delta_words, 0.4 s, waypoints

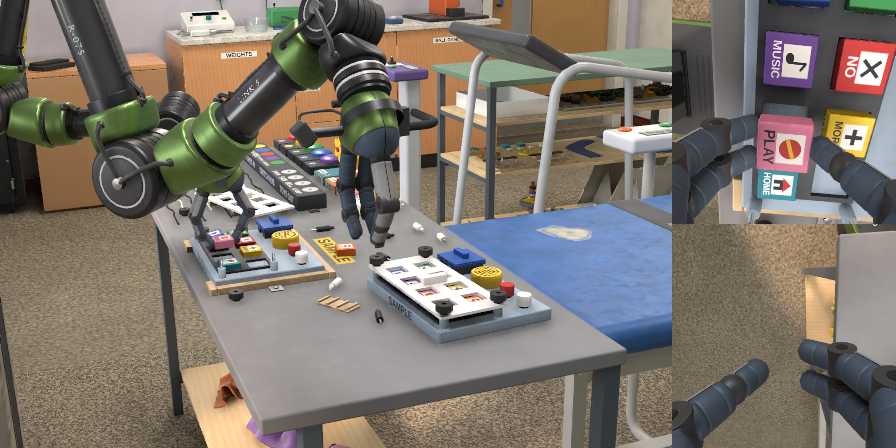R 29 313 968, 0 100 0, -35 0 94, 20, tips 0 -19 145, 12 18 147, -12 18 147. L -225 519 1588, -2 100 0, 95 2 31, 32, tips 0 25 145, 12 -24 147, -12 -24 147. Base. Camera 1387, -1 30 95, 100 3 0

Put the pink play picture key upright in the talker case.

R right 1 down 1 open 1t500500500i500500500m500500500 L left 1 down 5 tipaway 0 close 15t500492498i500505498m500507498 B500500500
